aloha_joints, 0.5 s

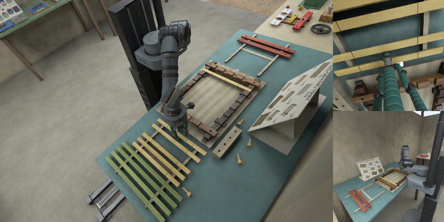R joints -29 81 56 73 -15 59 -9, 481 -285 15, 0 0 -100, -86 -51 -1, 42. Torso joints 758. Base. Camera 898 -584 869, -53 33 -78, 70 69 -18
[-0.513, 1.422, 0.981, 1.280, -0.268, 1.029, -0.155, 0.33, 0.758, 0.000, 0.000, 0.000]

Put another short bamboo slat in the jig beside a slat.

[-0.513, 1.422, 0.981, 1.280, -0.268, 1.028, -0.156, 0.16, 0.758, 0.000, 0.000, 0.000]
